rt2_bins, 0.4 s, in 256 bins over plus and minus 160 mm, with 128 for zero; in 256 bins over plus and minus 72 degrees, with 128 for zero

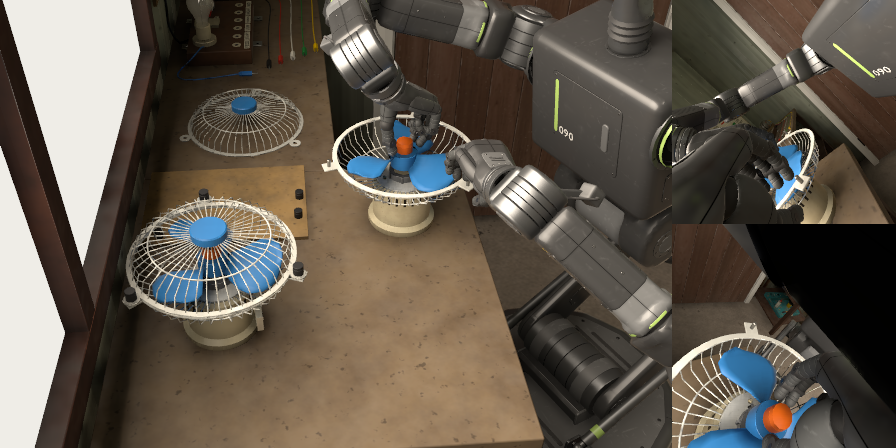R 387 -123 979, 0 0 -100, -99 -12 0, 36, tips 15 21 124, 23 72 125, 7 72 125, -10 40 66, -22 39 60. L 365 40 987, -9 -50 -86, 35 79 -50, 25, tips 15 -27 125, 21 -67 125, 5 -66 126, -12 -68 121, -27 -69 109. Base. Camera 997 760 1698, -37 -67 -64, -87 48 -1

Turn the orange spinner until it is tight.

0 128 129 128 128 128 128 160 128 128 128 128 128 128 128 128 128 128 128 128 128 128 128 128 128 128 128 128 128 189 128 128 128 128 128 128 128 128 128 128 128 128 128 128 128 128 128 128
